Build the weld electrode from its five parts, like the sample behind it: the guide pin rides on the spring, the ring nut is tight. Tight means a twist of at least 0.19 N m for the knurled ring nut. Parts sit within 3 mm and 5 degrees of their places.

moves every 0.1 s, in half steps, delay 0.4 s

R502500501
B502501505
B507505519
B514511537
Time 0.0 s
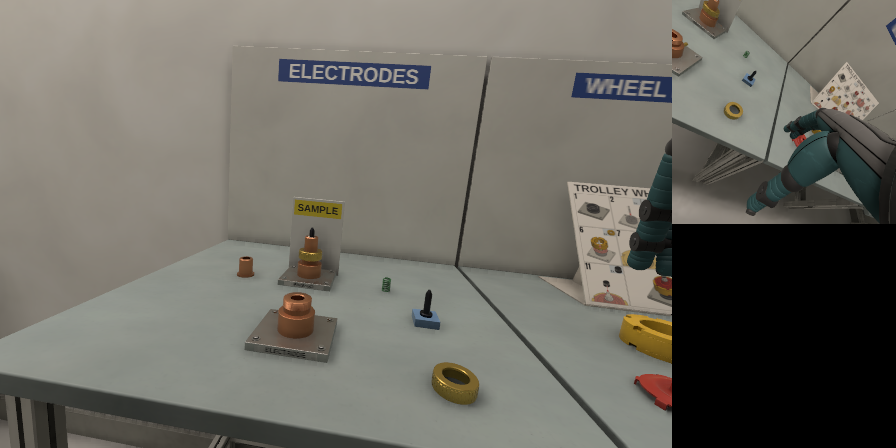C510 R546508284500600500543500590081t513490603i518589604m503590605e460465253

B520516553
B524519563
B525520568
B525520566
B522517558
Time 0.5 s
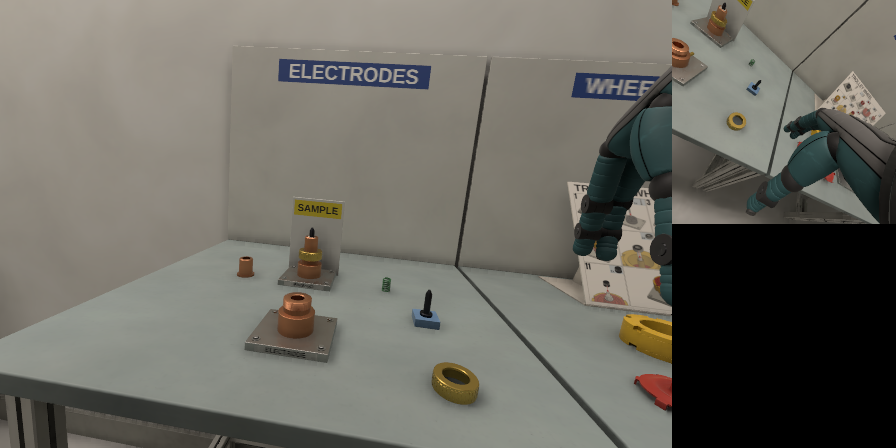C510 R542508295500600500536500593081t513490603i518589604m503590605e459465256

B516513544
B509507526
hold
hold
hold
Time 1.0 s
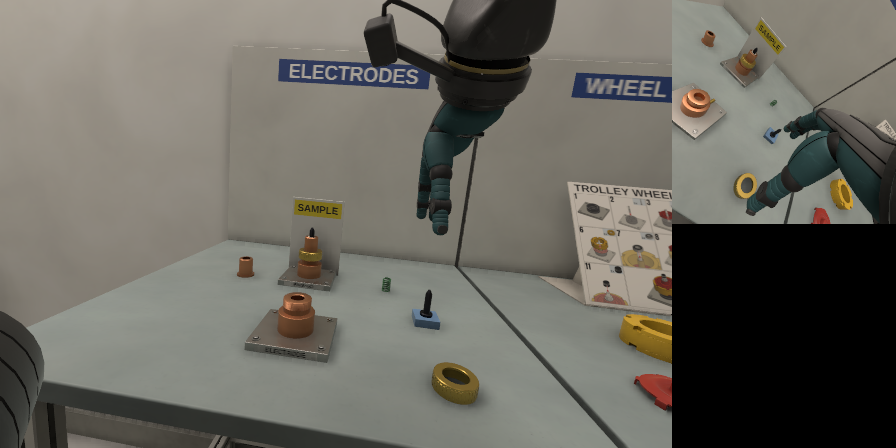C510 R524508327500600500515500599081t513490603i518589604m503590605e451465271

R499500502
hold
hold
hold
Ri501500500
Rm501500500
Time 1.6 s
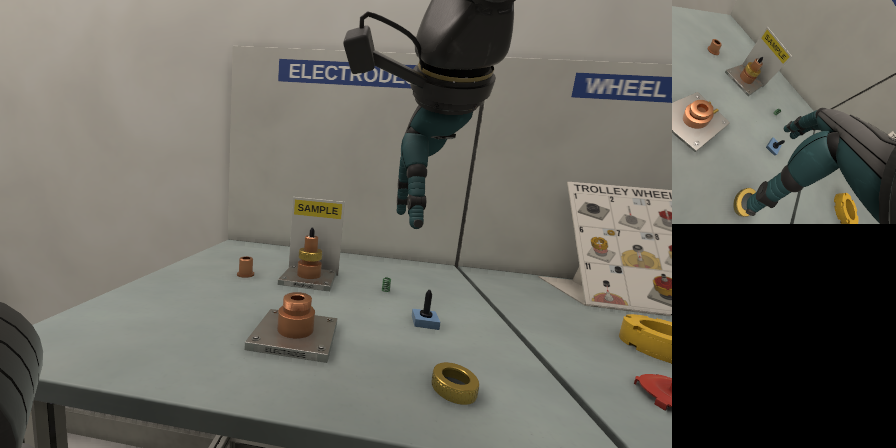C510 R521508330500600500512500599081t513490603i518589604m503590605e449465273

R502500501i502500500m502500500
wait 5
R503508525500504500500t500505501i500492501m500494500
R508516552500510500500t500511501i500486501m500489500
R513528584500516500500t500512501i500486501m500488500
R517534607500520500500t500513500i500489500m500488500
R518540620500522500500t500511500i500489500m500488500
R520542627500524500500t500512500i500489500m500488500
R519542629501526498500t500512500i500490500m500488500
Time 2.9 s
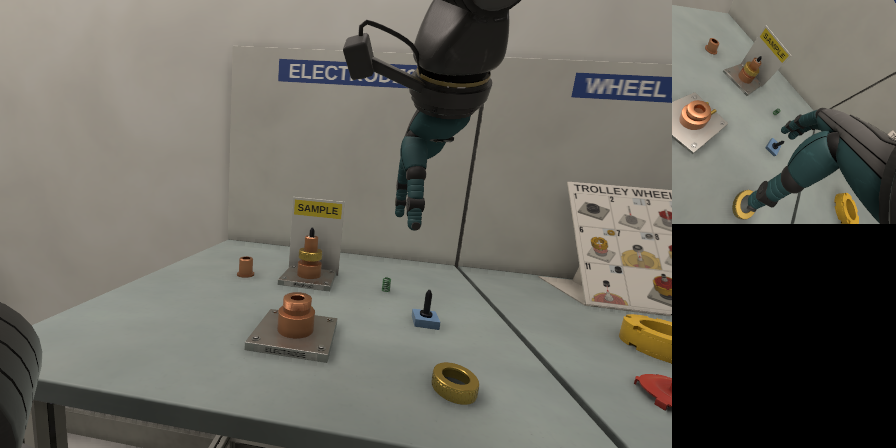C510 R522509333500600500514500599076t513494604i520581606m505584605e450465274

R518542631501526498500t500505500i500499500m500498500
R518544631503524499500t501517497i499492498m500492498
R520546632503524499500t500501500i500498500m500496500
R519548629503524499500t500505499i500495499m500496499
R521552626501526498500t501516495i500490498m500490497
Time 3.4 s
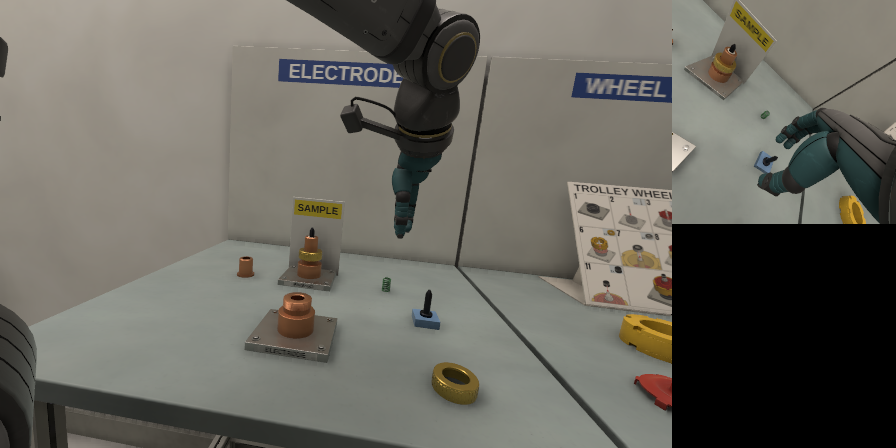C510 R525516356499600499529501596040t513512605i520564606m505566605e459466283

R518560620501524498500t500498500i500501500m500500501
R517566612501520498500m500502501
R512576597m500505502
R511580577
R508578552503502499500t500498501
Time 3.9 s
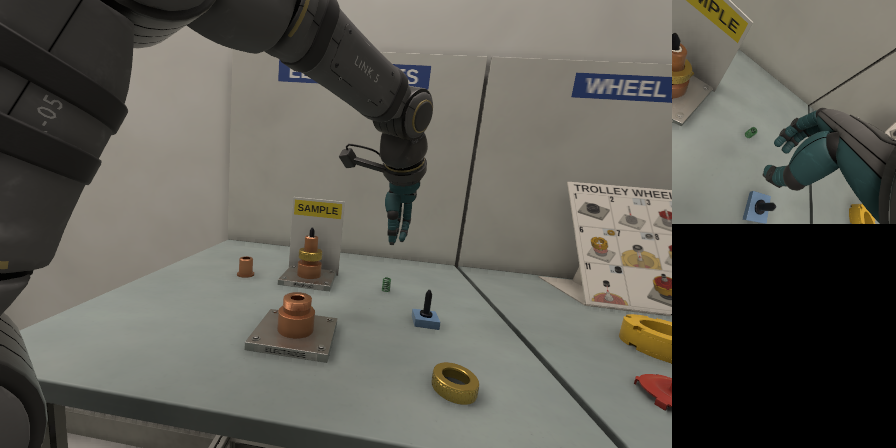C510 R529525382499600499545501589021t513524603i520557604m505558604e469471299

R506568530
R503546514
hold
hold
hold
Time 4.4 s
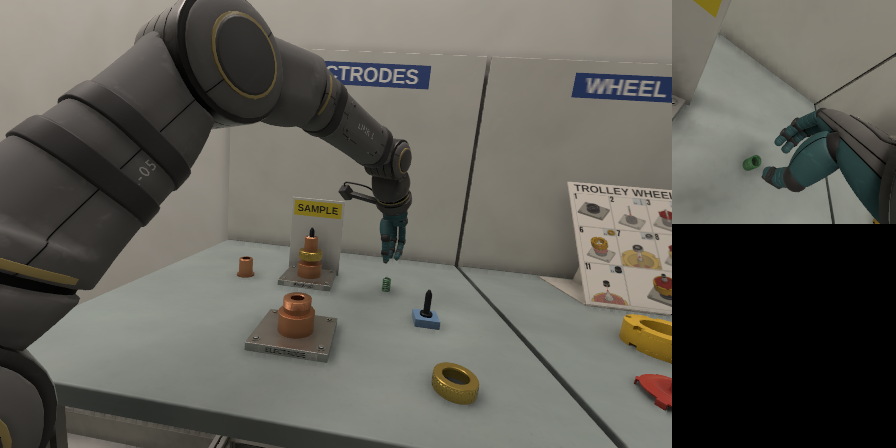C510 R532540400500600499552501585029t513518604i520560605m505560605e475481314

hold
R498510495
R495520490
R495530490
R498530495
